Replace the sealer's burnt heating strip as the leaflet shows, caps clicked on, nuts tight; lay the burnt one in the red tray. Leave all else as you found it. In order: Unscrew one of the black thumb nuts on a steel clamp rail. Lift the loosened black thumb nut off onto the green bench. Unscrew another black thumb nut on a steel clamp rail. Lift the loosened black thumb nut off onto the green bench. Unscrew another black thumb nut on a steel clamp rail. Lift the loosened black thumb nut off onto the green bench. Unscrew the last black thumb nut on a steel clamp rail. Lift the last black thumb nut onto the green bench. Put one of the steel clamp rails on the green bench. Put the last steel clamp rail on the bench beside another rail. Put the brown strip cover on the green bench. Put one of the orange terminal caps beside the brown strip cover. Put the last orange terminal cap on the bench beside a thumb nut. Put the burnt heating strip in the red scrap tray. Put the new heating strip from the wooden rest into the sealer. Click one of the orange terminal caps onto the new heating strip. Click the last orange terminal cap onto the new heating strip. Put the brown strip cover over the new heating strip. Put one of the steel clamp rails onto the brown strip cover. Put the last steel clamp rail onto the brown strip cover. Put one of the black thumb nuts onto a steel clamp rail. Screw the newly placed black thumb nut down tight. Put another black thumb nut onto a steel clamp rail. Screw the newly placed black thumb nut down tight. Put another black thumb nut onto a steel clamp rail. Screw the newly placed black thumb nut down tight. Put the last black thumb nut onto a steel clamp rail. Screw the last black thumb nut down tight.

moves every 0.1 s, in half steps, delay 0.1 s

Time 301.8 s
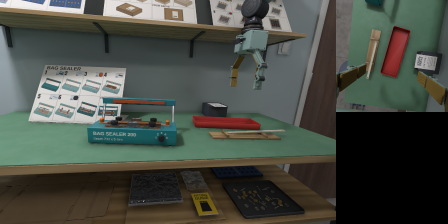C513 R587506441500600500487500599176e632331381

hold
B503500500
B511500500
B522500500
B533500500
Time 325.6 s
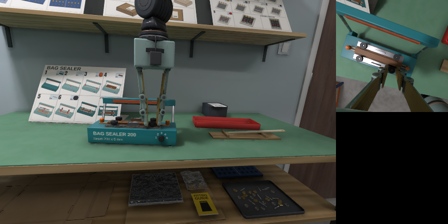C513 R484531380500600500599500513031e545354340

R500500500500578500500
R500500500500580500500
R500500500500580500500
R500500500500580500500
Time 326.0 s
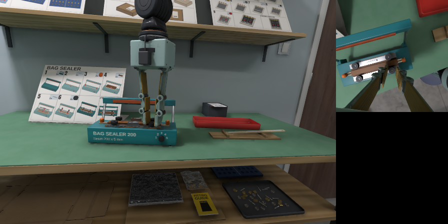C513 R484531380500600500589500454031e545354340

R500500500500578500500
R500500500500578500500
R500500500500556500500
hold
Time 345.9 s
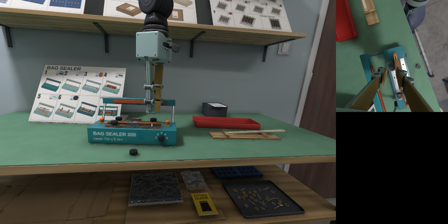C513 R484524393500600500462500408033e549353344

R498530499
R498526499
R500520500
R500514500
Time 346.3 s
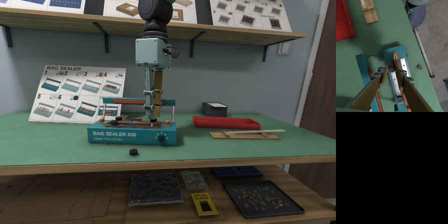C513 R483529393500600500462500408033e546356346

R500506500
hold
hold
hold
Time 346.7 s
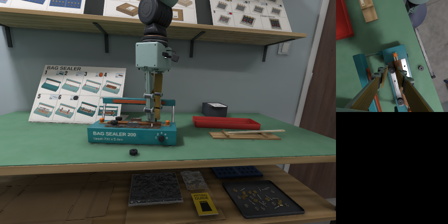C513 R483531393500600500462500408033e545357347

R500500500500500500479
hold
hold
hold
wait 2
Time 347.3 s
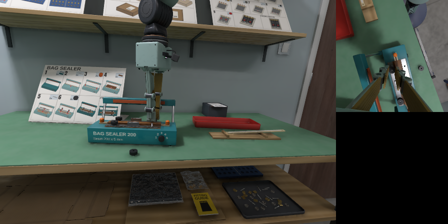C513 R483531393500600500462500408023e545357347

R500500500500494500500
R500500500500466500500
R500500500500436500500
R500500500500422500500
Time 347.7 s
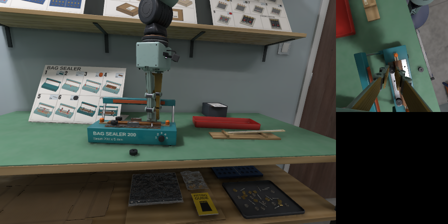C513 R483531393500600500472500404022e545357347

R500500500500420500500
R500500500500420500500
R500500500500422500500
R500500500500422500500
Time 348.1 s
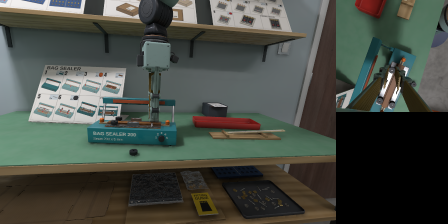C513 R483531393500600500531500405022e545357347

R500500500500420500500
R500500500500420500500
R500500500500420500500
R500500500502420501500
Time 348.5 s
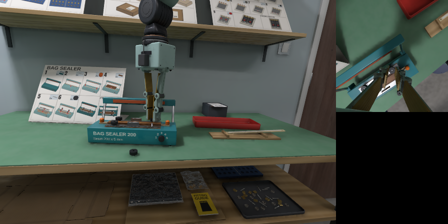C513 R483531393500600500579500439022e545357347

R500500500502422501500
R500500500500422500500
R500500500500420500500
R500500500500420500500
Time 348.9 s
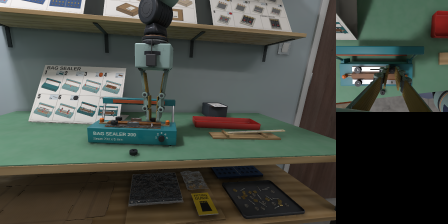C513 R483531393500600500600500494022e545357347

R500500500502420501500
R500500500502420501500
R500500500500420500500
R500500500500422500500
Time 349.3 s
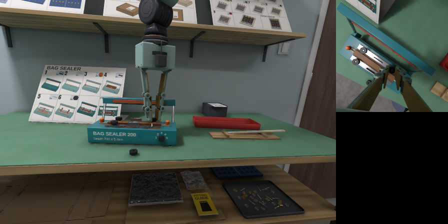C513 R484531393499600500585500553022e545357347

R500500500500422500500
R500500500500420500500
R500500500500420500500
R500500500502420501500
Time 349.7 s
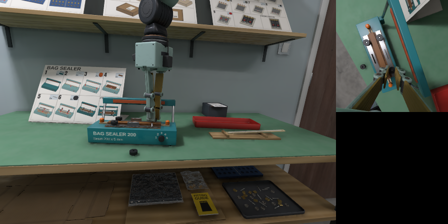C513 R484531393500600500540500592022e545357347

R500500500502420501500
R500500500502422501500
R500500500500422500500
R500500500500420500500
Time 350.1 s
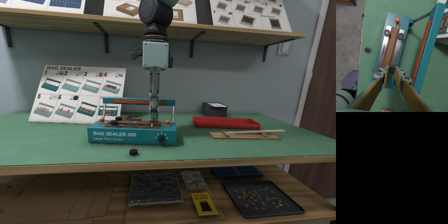C513 R484531393500600500481500598022e545357347

R500500500502420501500
R500500500502420501500
R500500500502422501500
R500500500502424501500
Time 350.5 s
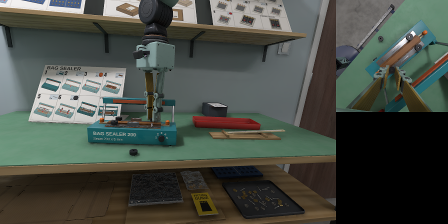C513 R483531393500600500429500570022e545357347

R500500500500448500500
R500500500500478500500
hold
hold
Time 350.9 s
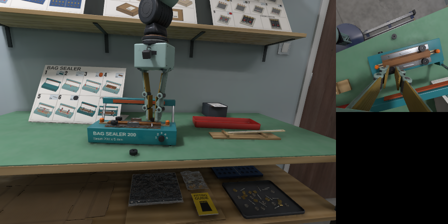C513 R483531393500600500407500538022e545357347

R500500500500502500510
R500500500500502500509
hold
hold
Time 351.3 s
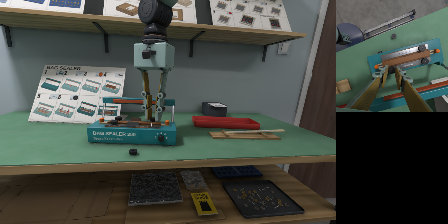C513 R483531393500600500408500538031e545357347

R500500500500502500500
R500500500500526500500
R500500500500558500500
R500500500500576500500
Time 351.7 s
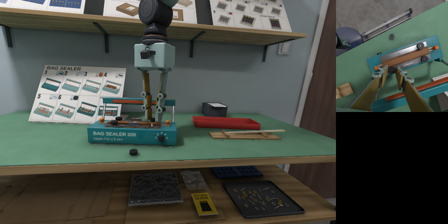C513 R483531393500600500414500551031e545357347

R500500500500580500500
R500500500500580500500
R500500500500580500500
R500500500500580500500
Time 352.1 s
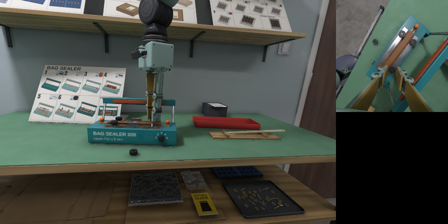C513 R484531393500600500458500591031e545357347

R498500499500580500500
R498500499500578500500
R500500500500578500500
R500500500500580500500
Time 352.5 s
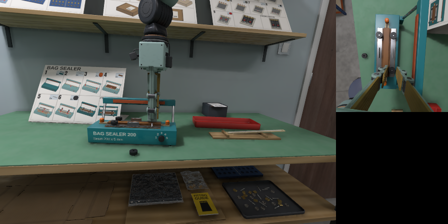C513 R483531393500600500517500599031e545357347

R500500500500580500500
R500500500498578499500
R500500500498580499500
R500500500500580500500
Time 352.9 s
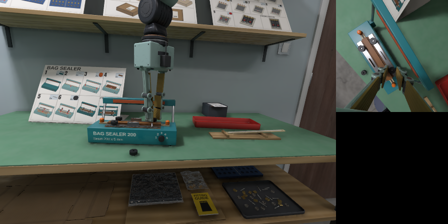C513 R483531393500600500570500572031e545357347

R501500498500580500500
R500500500500578500500
R500500500500578500500
R500500500500580500500
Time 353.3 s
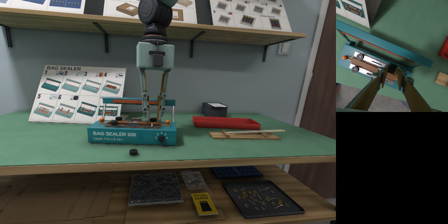C513 R483531393500600500598500519031e545357347

R500500500500580500500
R500500500500580500500
R500500500500578500500
R500500500500578500500
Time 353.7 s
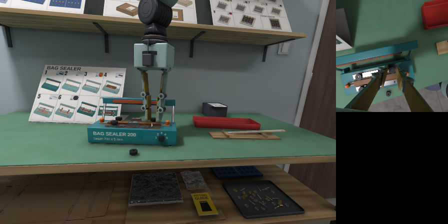C513 R483531393500600500591500460031e545357347

R500500500500580500500
R500500500500580500500
R500500500500578500500
R500500500500578500500
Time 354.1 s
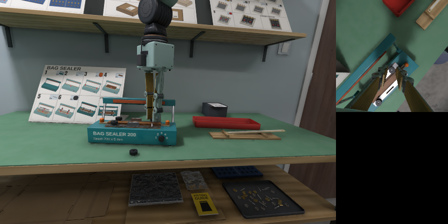C513 R483531393500600500552500415031e545357347

R500500500500580500500
R500500500500580500500
R500500500500578500500
R500500500500578500500
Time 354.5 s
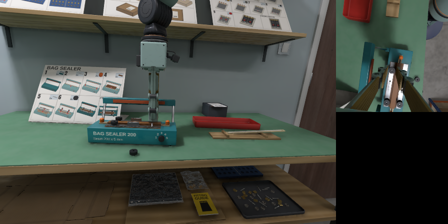C513 R483531393500600500495500400031e545357347

R500500500500558500500
R500500500500526500500
hold
hold
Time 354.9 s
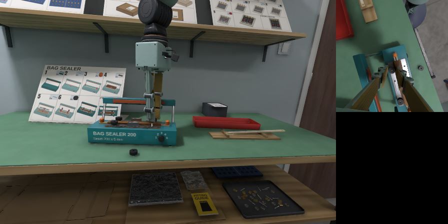C513 R483531393500600500461500408031e545357347

R500500500500500500487
hold
hold
hold
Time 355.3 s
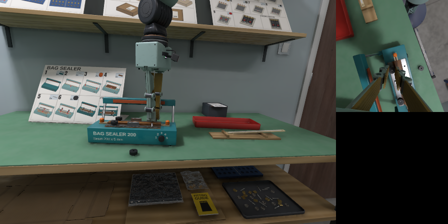C513 R483531393500600500461500408023e545357347

R500500500500492500500
R500500500500462500493
R500500500500434500504
R500500500500422500500
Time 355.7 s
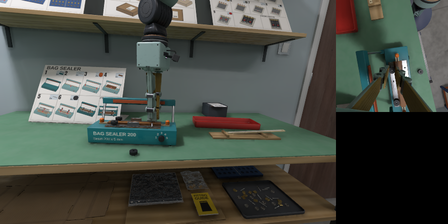C513 R483531393500600500480500402022e545357347

R500500500500420500500
R500500500500420500500
R500500500500420500500
R500500500500422500500
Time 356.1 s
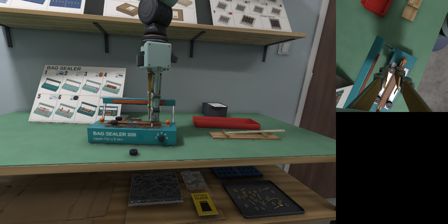C513 R483531393500600500539500408022e545357347

R500500500500422500500
R500500500500420500500
R500500500500420500500
R500500500500420500500
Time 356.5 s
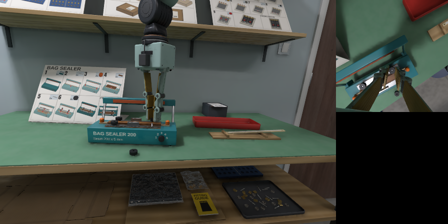C513 R483531393500600500584500446022e545357347

R500500500500420500500
R500500500500420500500
R500500500500422500500
R500500500500422500500
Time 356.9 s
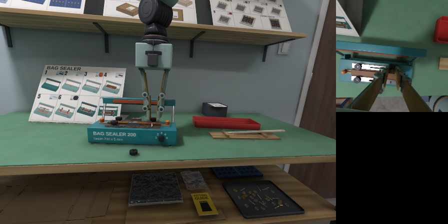C513 R483531393500600500600500504022e545357347

R500500500500420500500
R500500500500420500500
R500500500500422500500
R500500500502420501500
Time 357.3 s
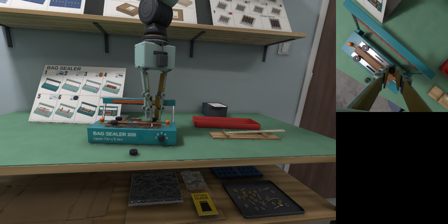C513 R483531393500600500580500560022e545357347

R500500500502420501500
R500500500500422500500
R500500500501420498500
R500500500500420500500
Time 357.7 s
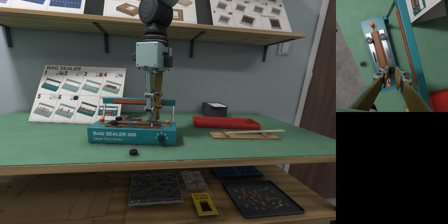C513 R483531393500600500532500595022e545357347

R500500500500422500500
R500500500500422500500
R500500500502420501500
R500500500502420501500
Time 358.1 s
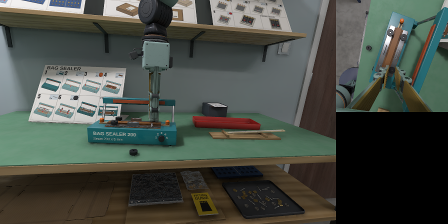C513 R483531393500600500473500596022e545357347

R500500500502420501500
R500500500500420500500
R500500500500422500500
R500500500500424500500
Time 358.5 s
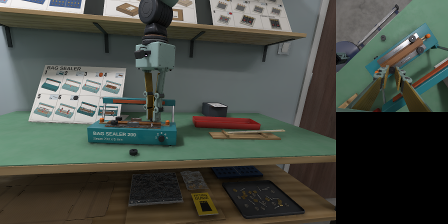C513 R483531393500600500423500563022e545357347

R500500500500450500500
hold
hold
hold
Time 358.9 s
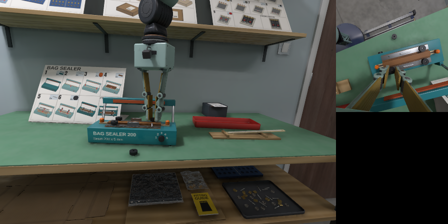C513 R483531393500600500408500538022e545357347

R500500500500500500510
R500500500502500501508
hold
R500500500500500500500
R500500500498514499500
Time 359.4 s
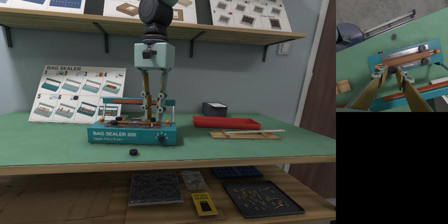C513 R483531393499600500408499538031e545356347

R500500500500546500500
R500500500500572500500
R500500500500580500500
R500500500500580500500
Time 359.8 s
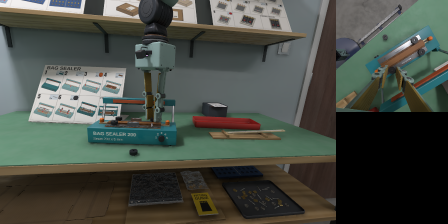C513 R483531393500600500428500570031e545356347

R500500500500580500500
R500500500500580500500
R500500500500578500500
R500500500500580500500
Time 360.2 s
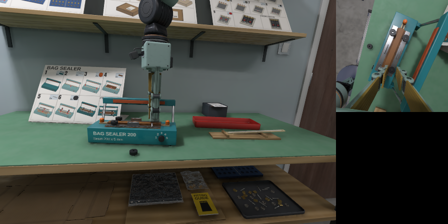C513 R484531393500600500481500598031e545356347

R500500500500580500500
R500500500498578499500
R500500500500578500500
R500500500500580500500
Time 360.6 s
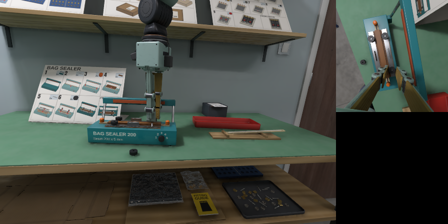C513 R484531393500600500540500592031e545357347

R499498498500580500500
R500500500500580500500
R500500500500580500500
R500500500500578500500
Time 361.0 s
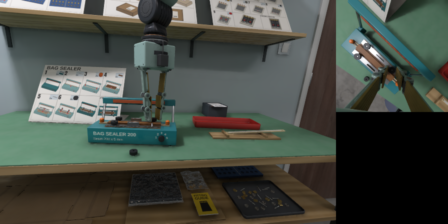C513 R484531393500600500585500552031e545356347

R500500500499578502500
R500500500499580502500
R500500500500580500500
R500500500500578500500
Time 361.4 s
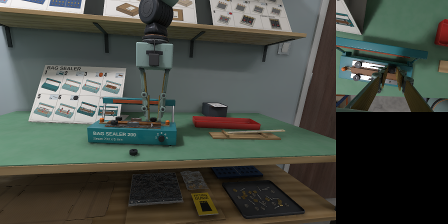C513 R484531393499600500600501495031e545356347

R500500500500578500500
R500500500500580500500
R500500500500580500500
R500500500500580500500
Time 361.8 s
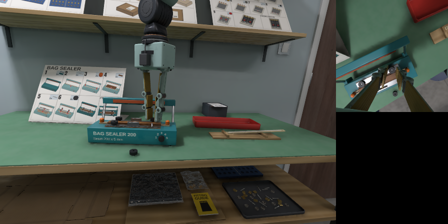C513 R483531393500600500579500439031e545356347

R500500500500580500500
R500500500500578500500
R500500500499578502500
R500500500499580502500
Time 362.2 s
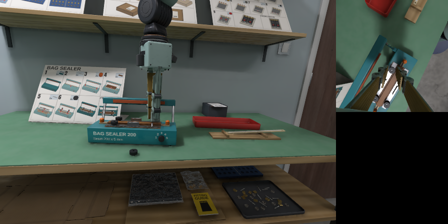C513 R484531393500600500531500405031e545356347

R500500500500580500500
R500500500498578499500
R500500500500568500500
R499500502500540500500
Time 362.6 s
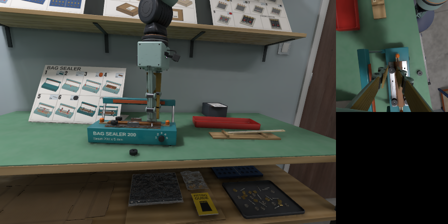C513 R484531393500600500472500404031e545356347

hold
hold
hold
R500500500500500500487
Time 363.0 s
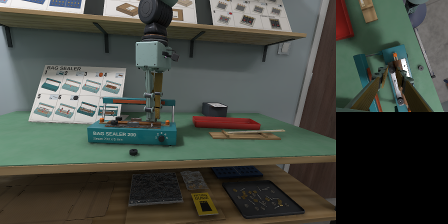C513 R483531393500600500462500408031e545357347

hold
hold
hold
hold
hold
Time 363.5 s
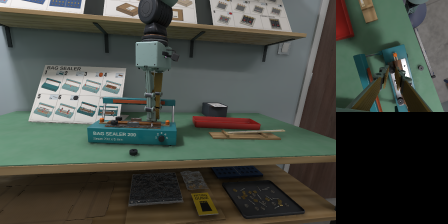C513 R483531393500600500461500408023e545357347

R500500500500488500493
R500500500500458500504
R500500500500432500500
R500500500500422500500
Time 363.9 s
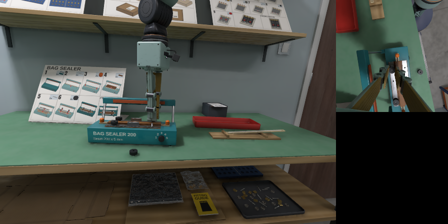C513 R483531393500600500482500402022e545357347

R500500500500422500500
R500500500500422500500
R500500500500420500500
R500500500500420500500
